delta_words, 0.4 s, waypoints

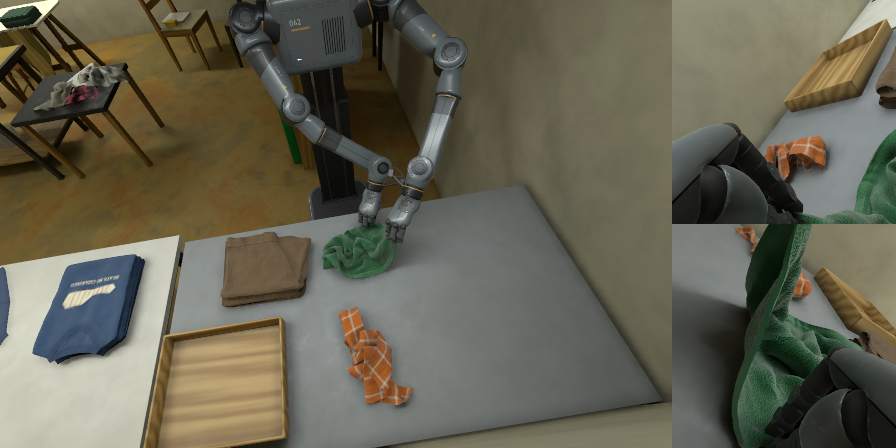R 35 980 658, -5 100 -8, -43 -10 -90, 2, tips 16 35 125, 24 52 125, 6 55 125, -13 48 121. L 93 835 509, -12 96 -24, 48 27 83, 0, tips 15 -37 124, 24 -51 125, 6 -52 125, -13 -47 121. Base. Camera 999, -9 82 56, 99 10 0

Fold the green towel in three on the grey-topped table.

R left 1 up 4 near 1 ccw 1 close 2t506542479i498476489m500488494r500500500 L right 6 up 3 away 1 ccw 1t508462481i498523489m500511494r500500500
